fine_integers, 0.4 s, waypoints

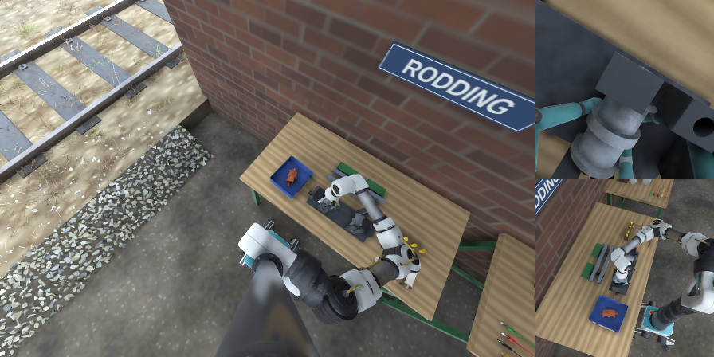R 452 -85 27, 0 0 -100, 0 100 0, 24, tips 0 -36 201, 8 7 199, -8 6 200. Base. Camera 24 26 1119, 28 22 -93, 61 -79 -1
45186,-8517,2684,14,31390,59,2444,0,-3582,20126,767,662,19925,-768,627,20001,0,0,0

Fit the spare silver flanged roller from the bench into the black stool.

45153,-8601,2712,12,31380,-19,3140,0,-3947,20127,1148,842,19971,-1093,828,19972,-8,10,-1
